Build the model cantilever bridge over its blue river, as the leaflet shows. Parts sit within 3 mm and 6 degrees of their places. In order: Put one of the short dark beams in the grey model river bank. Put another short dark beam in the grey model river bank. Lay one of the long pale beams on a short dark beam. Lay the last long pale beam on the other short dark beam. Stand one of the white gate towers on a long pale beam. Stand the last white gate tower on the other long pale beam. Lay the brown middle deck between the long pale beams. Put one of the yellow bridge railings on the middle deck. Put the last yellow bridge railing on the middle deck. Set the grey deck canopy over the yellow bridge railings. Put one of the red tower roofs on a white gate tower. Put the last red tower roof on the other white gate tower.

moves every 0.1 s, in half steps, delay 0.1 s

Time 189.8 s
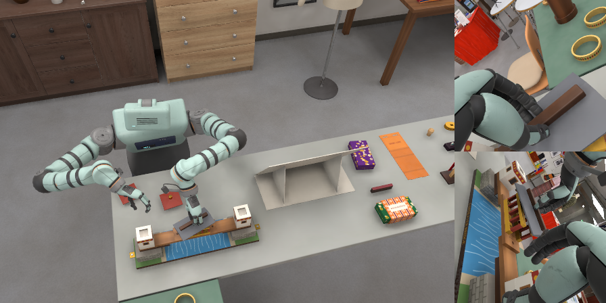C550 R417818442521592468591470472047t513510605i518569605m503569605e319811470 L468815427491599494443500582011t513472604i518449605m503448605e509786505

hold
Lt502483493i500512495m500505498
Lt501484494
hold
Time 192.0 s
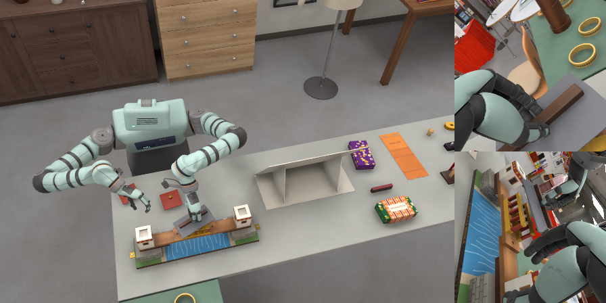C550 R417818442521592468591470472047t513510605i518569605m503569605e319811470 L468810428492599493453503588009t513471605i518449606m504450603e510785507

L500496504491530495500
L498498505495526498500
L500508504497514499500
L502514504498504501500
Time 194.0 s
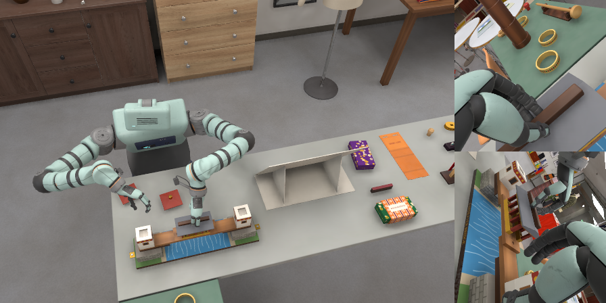C550 R417818442521592468591470472047t513510605i518569605m503569605e319811470 L468817428484599501483496598009t513471605i518449606m504450603e517792508

L502496504500500500500
hold
L501498502
hold
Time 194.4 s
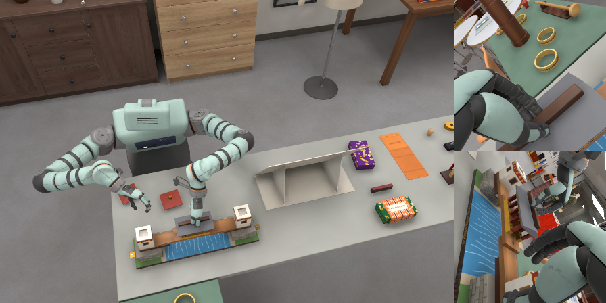C550 R417818442521592468591470472047t513510605i518569605m503569605e319811470 L469817428484599502483495598009t513471605i518449606m504450603e517792507

hold
L500498500
hold
hold
R502498506500498500500 L501498502t500489497
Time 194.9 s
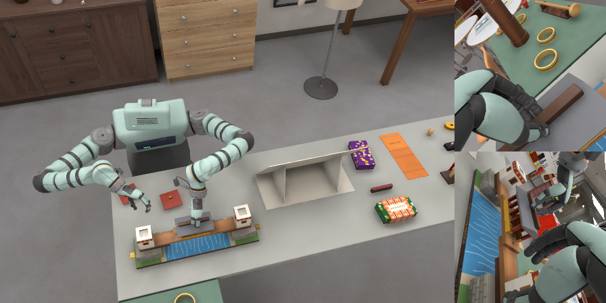C550 R417818442521592468591470472047t513510605i518569605m503569605e319811470 L468817428484599502483495598009t513471605i518449606m504450603e517792507

R513502516500492504500 Lt500495499i500502500m500503499
R527506530499484509500 Lt500500499i500499500m500499500
R540510546498476512500 Lt500501500
R547514557498470516500 Lt500501500i500498500m500498500
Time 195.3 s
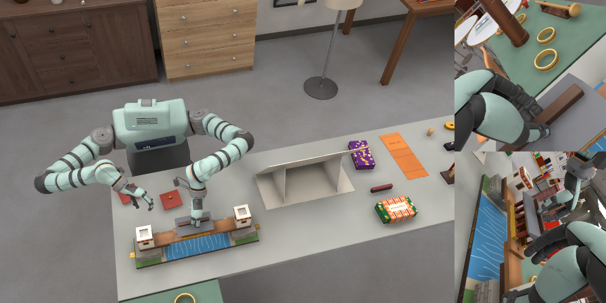C550 R420819446520593469594473478047t513510605i518569605m503569605e322811469 L468817428484599502483495598011t514472605i518448606m504449604e517792507

R545516562498466516500 Lt500502500i500497500m500498500
R540518561498466516500 Lt500503500i500496500m500496500
R536520563497468514500 Lt500509499i500492499m500490501
R535520564497468514500 Lt499513499i500488499m500484501
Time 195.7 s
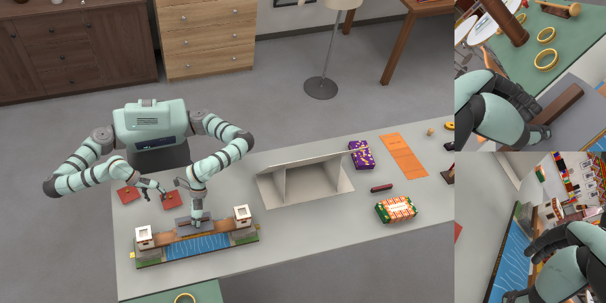C550 R430824458515595471599485502047t513510605i518569605m503569605e332810464 L469817428484599502483495598016t513475605i518445606m504447604e517792507

R530526563495466515500 L499482503t499514499i500487499m500484501
R527534562495466513500 L499466503498500501500m499490501
R519546553496472510500 L499450507494496507500m499497501
R511552539499480507500 L498440512488494513500
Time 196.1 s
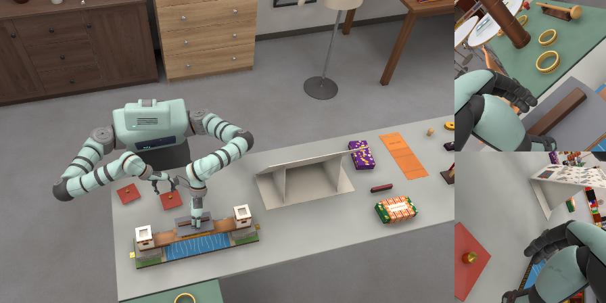C550 R437831472512595471596496528047t513510605i518569605m503569605e342811460 L469814428484599501483496598044t512488604i518432605m504430605e516791507

R505542524500490504500 L491434515483490516500
R503526507 L481436516477486514500e504496505
R499512503 L472436520473484509500
L468442522474486504500
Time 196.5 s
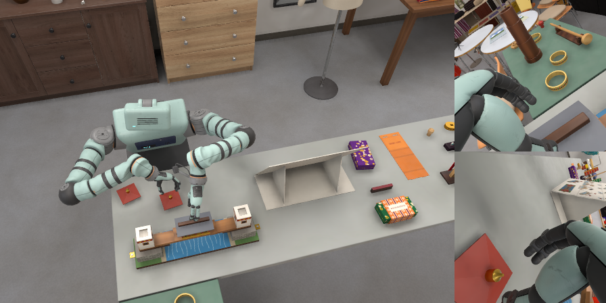C550 R439840477511595471593500536047t513510605i518569605m503569605e346816459 L466801430474596487475506597047t512490604i518431605m503430606e518788510

L469454524475488502500
L475466523477490503500
L482478518480492504500
L489488515486494503500
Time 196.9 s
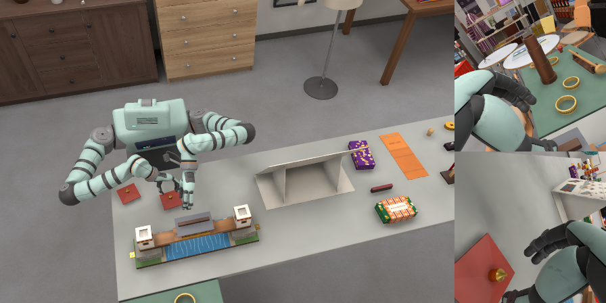C550 R438841477511595471593500536047t513510605i518569605m503569605e345816459 L460790434474591467465523591047t512490604i518431605m503430606e518785513

L493492509494498500500
L497496503497500499500
L499498503
hold
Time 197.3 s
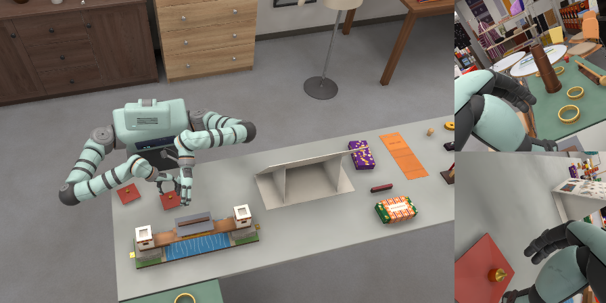C550 R438841477511595471593500536047t513510605i518569605m503569605e345816459 L458789435474588460463529588047t512490604i518431605m503430606e519785514

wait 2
R501498502 L499496503
R503498503
L499496503
hold
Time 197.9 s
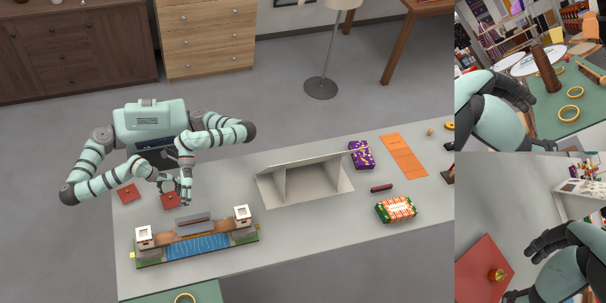C550 R439841477511595471593500536047t513510605i518569605m503569605e346816459 L459789435474588460463529588047t512490604i518431605m503430606e519785514

hold
R496512502t500506500i500494500m500495500
R496526500t500512500i500489500m500489500
R497522499t500512500i500488500m500488500
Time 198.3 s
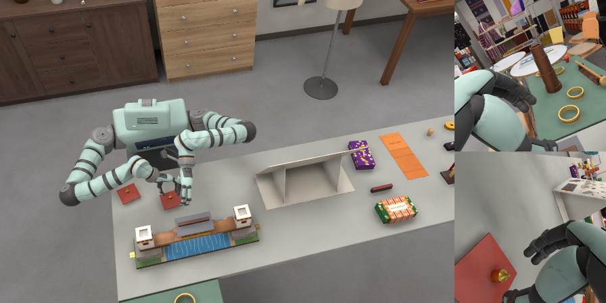C550 R439843477511595471593500536042t513512605i518567605m504567605e346817459 L459789435474588460463529588047t512490604i518431605m503430606e519785514

R499512503t500511500i500488500m500488500
R499516503t500503500i500496500m500497500
R499522503t500505499i500496499m500499500 L499496503
R499518503t500501500i500497500m500498500
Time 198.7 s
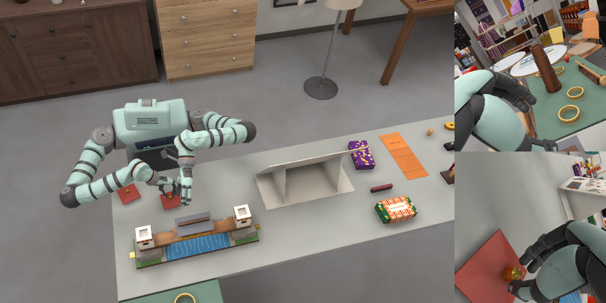C550 R438848477511595471593500536020t513523605i518555605m504555605e345821459 L459789435474588460463529588047t512490604i518431605m503430606e519785514

R499510503t500504500i500496500m500495500
R501502502t500503500
Rt500504499i500498499m500499500
Rt501510497i500494498m500498499
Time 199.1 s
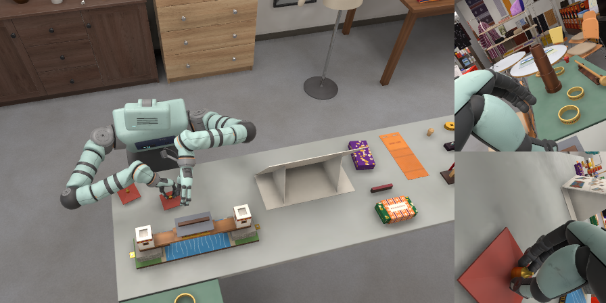C550 R438850477511595471593500536013t513526605i518552605m504551605e345823459 L458789435474588460463529588047t512490604i518431605m503430606e519785514

Rt501511497i500493498m500497499
Rt500506498i500495499m500499499
Rt500506498i499494498m500498499
Rt499504501i500496500m500495500
